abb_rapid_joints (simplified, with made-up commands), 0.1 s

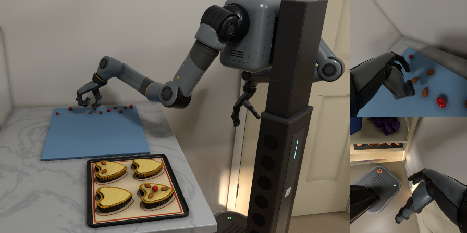R joints -55 11 -25 135 1 -75 1, 152 -183 782, -54 4 -84, 83 20 -52, 96, tips 17 -13 122, 29 106 123, 6 107 125, -18 107 121. L joints 15 19 -5 84 -6 -72 48, 614 377 861, -1 -1 -100, -79 -61 1, 11, tips 18 -27 108, 26 -66 109, 6 -43 75, -13 -40 66. Torso joints 728. Base. Camera -616 1225 1432, 60 -70 -38, -75 -67 4
T_ROB_R: MoveAbsJ [-54.9,10.9,-25.2,135.4,1.1,-75.5,1.0], v10, fine, tool0;
T_ROB_R: g_MoveTo 96.0;
T_ROB_R: Set_thumb [16.8,-12.7,121.9];
T_ROB_R: Set_index [29.1,106.0,123.5];
T_ROB_R: Set_middle [5.6,107.0,124.6];
T_ROB_R: Set_ring [-18.0,106.8,121.1];
T_ROB_L: MoveAbsJ [15.1,18.6,-5.2,84.3,-6.2,-71.9,47.9], v10, fine, tool0;
T_ROB_L: g_MoveTo 11.4;
T_ROB_L: Set_thumb [17.7,-26.7,107.5];
T_ROB_L: Set_index [25.7,-65.7,109.1];
T_ROB_L: Set_middle [5.6,-43.4,75.2];
T_ROB_L: Set_ring [-13.1,-39.9,66.5];
Set_torso [728.0];
Set_base [0.0,0.0,0.0];

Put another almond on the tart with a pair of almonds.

T_ROB_L: MoveAbsJ [15.0,18.6,-5.2,84.1,-6.4,-71.3,48.1], v30, fine, tool0;
T_ROB_L: g_MoveTo 11.8;
T_ROB_L: Set_thumb [17.8,-26.6,107.5];
T_ROB_L: Set_index [25.9,-65.7,109.1];
T_ROB_L: Set_middle [5.6,-43.5,74.8];
T_ROB_L: Set_ring [-13.3,-40.1,66.1];
